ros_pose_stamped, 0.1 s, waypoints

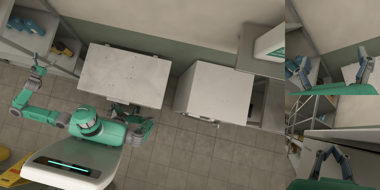R 241 48 604, 65 65 41, 71 -71 0, 0. L 443 449 1208, 99 -10 -7, -11 -99 -8, 116. Base. Camera 241 -299 2174, 10 4 -99, 23 -97 -2
right_pose: {position: {x: 0.2407, y: 0.0483, z: 0.6037}, orientation: {x: -0.503, y: -0.209, z: -0.774, w: 0.321}}
right_gripper: {position: 0.0000}
left_pose: {position: {x: 0.4432, y: 0.4485, z: 1.2075}, orientation: {x: 0.729, y: -0.066, z: 0.681, w: 0.007}}
left_gripper: {position: 0.1160}
base: {forward: 0.0000, left: 0.0000, turn_left: 0.000}

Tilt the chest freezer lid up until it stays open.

right_pose: {position: {x: 0.2553, y: 0.0480, z: 0.6105}, orientation: {x: -0.504, y: -0.205, z: -0.777, w: 0.317}}
left_pose: {position: {x: 0.4434, y: 0.4481, z: 1.2075}, orientation: {x: 0.729, y: -0.066, z: 0.682, w: 0.007}}
base: {forward: 0.0000, left: -0.0004, turn_left: 0.000}
